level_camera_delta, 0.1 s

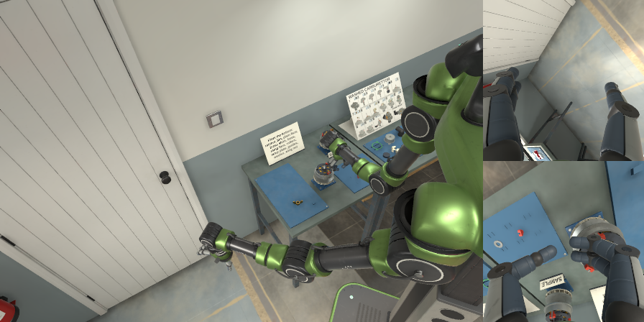R 347 1228 1078, -2 100 -1, -99 -2 -12, 18, tips 0 -18 130, 12 16 130, -12 17 131. L -296 1166 577, -43 88 20, 79 48 -38, 126, tips 0 75 145, 12 -74 147, -12 -74 147. Base. Camera 2184, -11 71 70, 99 15 0

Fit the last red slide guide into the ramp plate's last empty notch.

R533519522505562503501t500501500i500500500m500500501 L500500500500500500500 B500500500
